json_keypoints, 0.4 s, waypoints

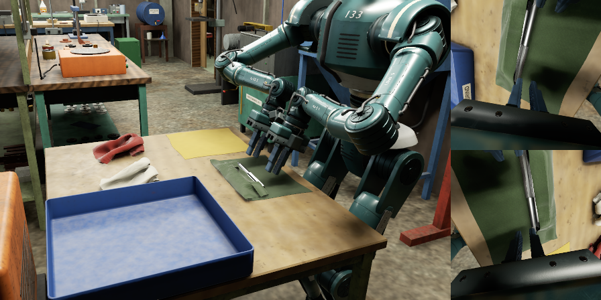R 328 -74 48, 42 0 -91, 91 1 42, 16. L 333 58 49, 44 0 -90, -90 1 -44, 16. Base. Camera 873 958 518, -37 -85 -37, -92 40 2
{"right": {"points": [277.2, -74.2, 157.0, 311.7, -74.4, 40.6, 344.3, -74.0, 55.8]}, "left": {"points": [280.4, 58.6, 157.3, 316.5, 58.3, 41.5, 348.8, 58.1, 57.1]}, "base": [0.0, 0.0, 0.000]}

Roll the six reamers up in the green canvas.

{"right": {"points": [299.3, -73.8, 166.1, 307.4, -74.1, 45.0, 342.5, -73.7, 52.7]}, "left": {"points": [303.3, 58.0, 167.1, 312.8, 58.2, 46.1, 347.8, 57.9, 54.2]}, "base": [0.1, 0.4, 0.000]}
